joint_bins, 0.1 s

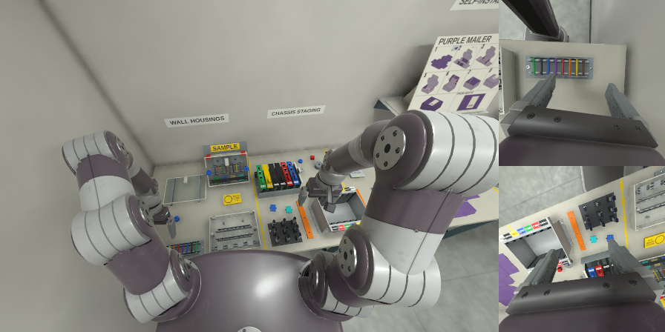R joints 11 3 18 128 0 31 -10, 321 -236 255, 0 0 -100, 0 100 0, 94. L joints 31 30 37 100 -21 37 -12, 252 358 109, -43 -1 -90, 0 100 -1, 94. Torso joints 796. Base. Head 0 52. Camera 18 2 846, 62 0 -78, 0 -100 0

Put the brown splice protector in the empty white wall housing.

128 128 128 128 128 128 128 255 128 128 128 128 128 128 128 255 128 128 132 135 128 128
